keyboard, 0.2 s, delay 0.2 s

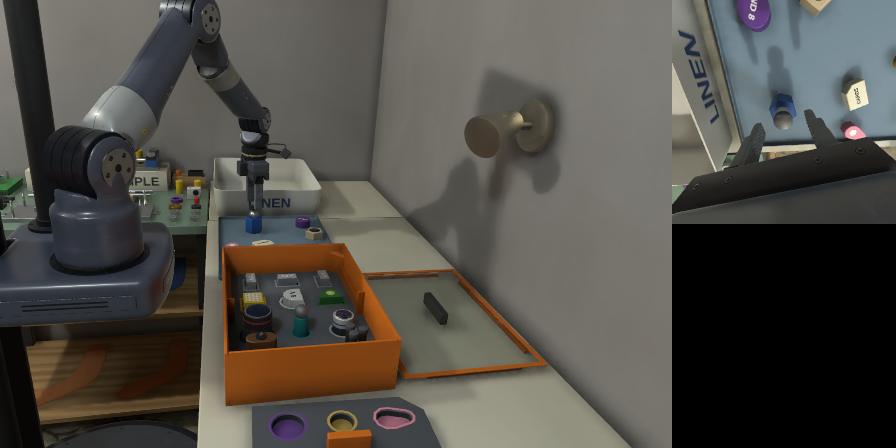R -197 438 1281, 0 100 -1, 45 -1 -89, 59. Base. Camera 533, 2 36 93, 100 -7 0

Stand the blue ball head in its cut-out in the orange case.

> f16
